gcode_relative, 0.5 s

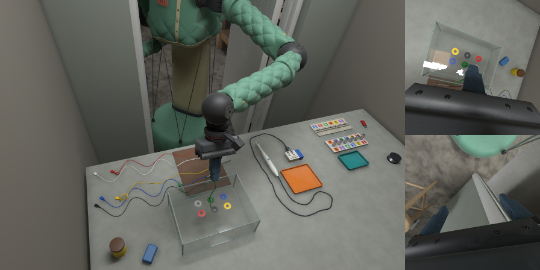R 307 -158 674, 13 10 -99, -18 98 8, 110. L 965 578 1029, 38 20 -90, 71 -69 15, 0. Camera 1409 685 1678, -65 -23 -72, -39 92 6

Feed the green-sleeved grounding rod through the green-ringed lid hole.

T2 G91 G1 X0.4 Y0.6 Z45.2 A-2.9 B-1.8 C-1.7 S0.0
